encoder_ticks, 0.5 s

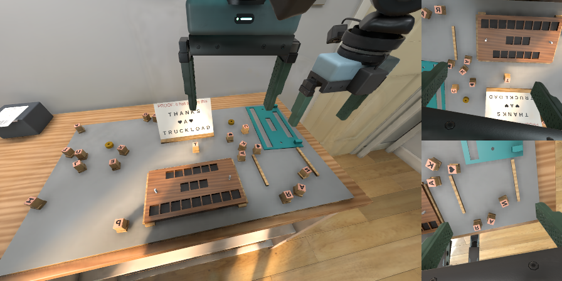R joints 149 47 -95 104 111 -99 47, 484 -235 1016, 0 0 -100, 18 -98 0, 110. L joints 154 7 -86 85 -59 99 -98, 431 -32 1088, 0 0 -100, 0 100 0, 110. Torso joints 323. Base. Head 0 47. Camera 220 0 1223, 68 0 -73, 0 -100 0
3747,2587,961,3236,3314,921,2586,110,3800,2125,1068,3014,1372,3179,932,110,323,0,0,2048,2048,2583

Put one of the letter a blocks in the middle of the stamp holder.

3721,2650,936,3396,3281,988,2825,49,3817,2170,1010,3015,1385,3156,1188,110,322,0,0,2048,2047,2583
